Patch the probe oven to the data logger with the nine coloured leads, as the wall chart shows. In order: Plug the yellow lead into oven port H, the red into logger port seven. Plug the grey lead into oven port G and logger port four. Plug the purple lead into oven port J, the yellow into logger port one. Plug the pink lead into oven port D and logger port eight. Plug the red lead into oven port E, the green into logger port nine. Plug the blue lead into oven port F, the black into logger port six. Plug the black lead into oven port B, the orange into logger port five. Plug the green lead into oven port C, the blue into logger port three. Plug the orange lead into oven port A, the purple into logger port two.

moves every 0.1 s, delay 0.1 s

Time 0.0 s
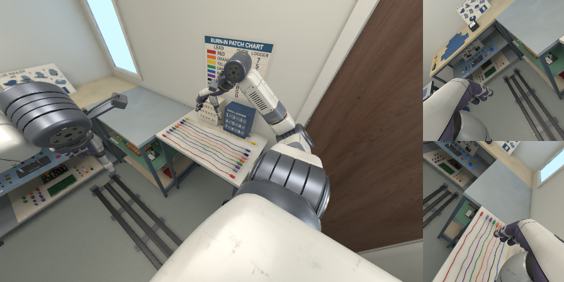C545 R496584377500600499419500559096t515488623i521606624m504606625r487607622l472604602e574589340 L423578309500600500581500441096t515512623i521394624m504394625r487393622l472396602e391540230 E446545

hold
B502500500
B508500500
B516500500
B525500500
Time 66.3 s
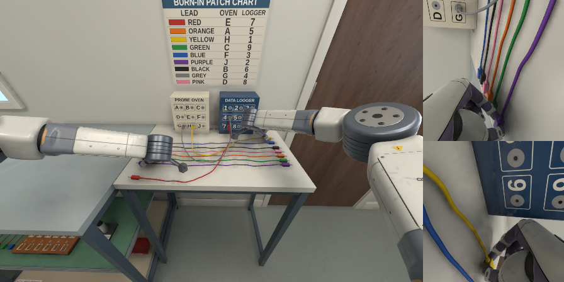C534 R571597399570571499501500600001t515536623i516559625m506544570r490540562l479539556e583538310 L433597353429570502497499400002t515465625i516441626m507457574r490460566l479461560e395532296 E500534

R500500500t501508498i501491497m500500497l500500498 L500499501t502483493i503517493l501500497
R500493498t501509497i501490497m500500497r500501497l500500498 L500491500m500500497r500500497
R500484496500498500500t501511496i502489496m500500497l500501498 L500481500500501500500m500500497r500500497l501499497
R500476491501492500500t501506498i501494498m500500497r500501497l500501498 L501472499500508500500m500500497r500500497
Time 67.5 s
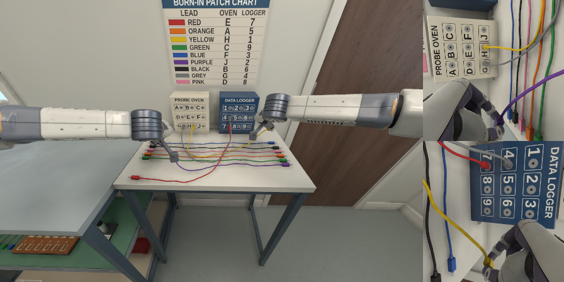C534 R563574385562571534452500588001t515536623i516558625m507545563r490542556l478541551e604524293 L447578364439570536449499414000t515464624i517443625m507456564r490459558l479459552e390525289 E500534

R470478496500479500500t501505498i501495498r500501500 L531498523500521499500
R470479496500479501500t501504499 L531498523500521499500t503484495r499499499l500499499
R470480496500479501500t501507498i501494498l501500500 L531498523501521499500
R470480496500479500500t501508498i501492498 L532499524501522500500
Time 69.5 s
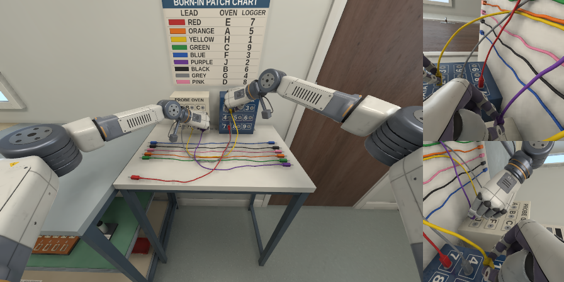C534 R522562400498571571400500497002t516535624i516558625m507545562r490543556l478542551e595538305 L489586400505571570400500507000t515464624i516442625m507455563r490458556l478458551e410549309 E500534

Rt501507498
R500500501 L500500501
R501500504 L499500504
R501500506 L499501506
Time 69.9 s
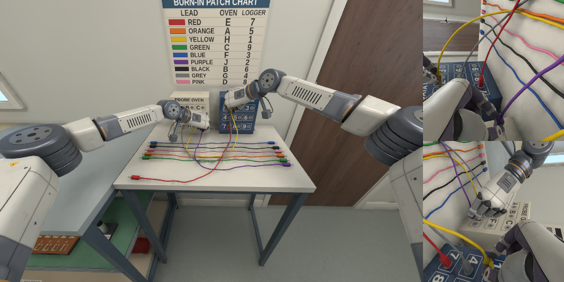C534 R522562400498571571400500497002t516535624i516558625m507545563r490543557l478542551e595538305 L489586401505571571400500507000t515464624i516442625m507455563r490458556l478458551e410549309 E500534

R500500506 L499501506
R500500505 L499500505
R500500504 L500499504
R500500504 L500500504
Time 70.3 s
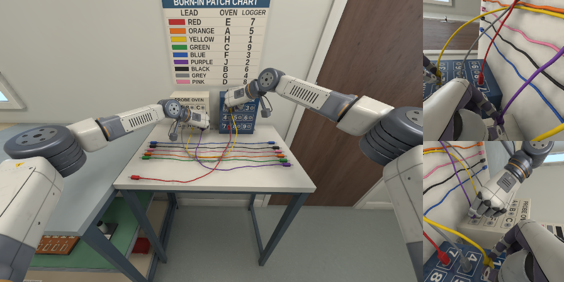C534 R523562403498571571400500497002t516535624i516558625m507545563r490543557l478542551e593538306 L489586403505571570400500507000t515464624i516442625m507455563r490458556l478458551e411550310 E500534

R500500504 L501500503
L500500503
Rt499508498i501492498
Rt499509497i502490497r500500499
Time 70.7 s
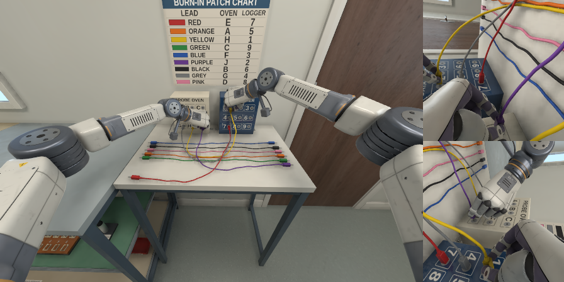C534 R523561404498571571400500497001t517535624i516558625m507545563r490543557l478542551e592539307 L489586404505571571400500507000t516464624i516442625m507455563r490458556l478458551e412551310 E500534

Rt499511497i502488496
Rt499513496i502487495m500500499
R501501502t500517494i503482493 Lt503481492i503518492r500499500
R502501503500499500500t502527487i505473486m500499500 L500502503t504471486i505528486l501501501
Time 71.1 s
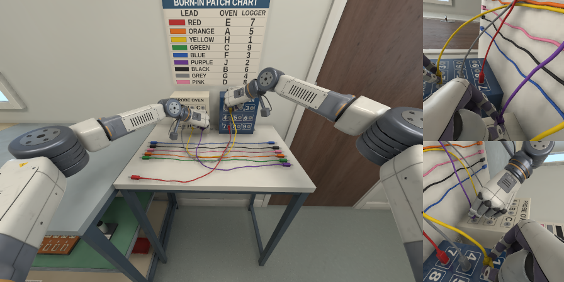C534 R523562404498571571400500497001t516536624i516558625m507545563r490543556l478542551e592539307 L489586404505571571400500507000t516464624i517443625m507455563r490458556l478458551e412551310 E500534

R502501504t502530486i506471484 L500503504500501500500t504469485i505530485
R502501506500499500500t502530486i505470484 L500503505i505530484
R502502507500499500500m500501500 L499503507500502500500
R503502508500499500500i506470484 L498503508
